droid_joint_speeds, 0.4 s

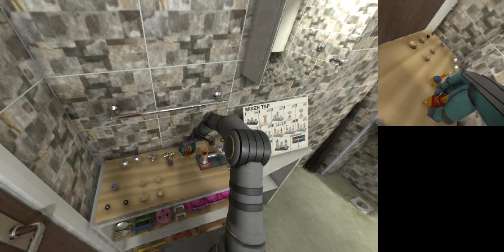R joints 23 34 14 88 32 65 -109, 507 6 86, 0 0 -100, 14 99 0, 23, tips 13 21 104, 20 57 105, 5 57 105. Torso joints 424. Camera 23 136 668, 75 -21 -63, -27 -96 0

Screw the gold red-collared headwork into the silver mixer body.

[0.23, -0.37, -0.14, 0.22, 0.15, -0.04, 0.25, 0.89, 0.000, 0.000, 0.000, 0.000, 0.000, 0.000, 0.000, 0.000, 0.000, 0.000]
